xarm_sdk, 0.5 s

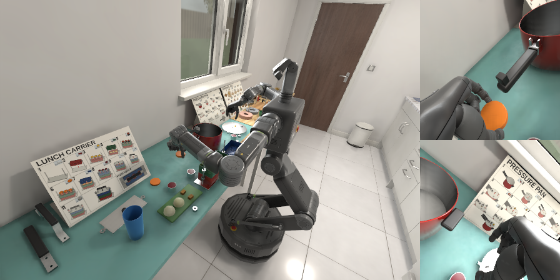R 377 -127 193, 0 0 -100, 100 0 0, 37, tips 15 11 124, 15 82 125, 6 43 74, -10 40 66, -21 39 59. L 414 413 132, -9 -18 -98, -90 43 0, 32, tips 15 -14 124, 15 -78 125, 6 -44 63, -10 -41 57, -22 -41 52. Base. Camera -166 1096 764, 43 -74 -51, -83 -54 9
right.set_servo_cartesian([377.1, -126.9, 192.5, -180.0, -0.1, 90.1])
right.set_gripper_position(326)
right.move_thumb(14.5, 10.7, 124.3)
right.move_index(15.1, 81.8, 125.5)
right.move_middle(6.5, 43.1, 73.8)
right.move_ring(-10.0, 40.1, 65.9)
right.move_little(-21.3, 38.7, 59.2)
left.set_servo_cartesian([414.5, 412.7, 131.9, 179.8, -11.5, -115.2])
left.set_gripper_position(286)
left.move_thumb(14.9, -13.6, 124.4)
left.move_index(14.9, -77.5, 125.2)
left.move_middle(6.3, -44.2, 63.4)
left.move_ring(-9.6, -41.1, 57.1)
left.move_little(-21.7, -41.3, 51.7)
base.move(0.0, 0.0, 0.0)

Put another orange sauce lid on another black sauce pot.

right.set_servo_cartesian([376.9, -126.8, 192.7, -180.0, -0.1, 90.1])
right.set_gripper_position(325)
right.move_thumb(14.5, 10.9, 124.3)
right.move_index(15.1, 81.7, 125.5)
right.move_middle(6.5, 43.2, 73.9)
right.move_ring(-10.0, 40.2, 66.0)
right.move_little(-20.7, 38.6, 59.1)
left.set_servo_cartesian([323.5, 387.0, 143.3, 179.6, -11.9, -125.8])
left.set_gripper_position(152)
left.move_thumb(15.4, -26.1, 123.2)
left.move_index(16.1, -66.0, 124.3)
left.move_middle(6.3, -45.0, 62.7)
left.move_ring(-10.6, -42.6, 55.7)
left.move_little(-21.7, -42.3, 50.6)
base.move(0.0, 0.2, 0.0)
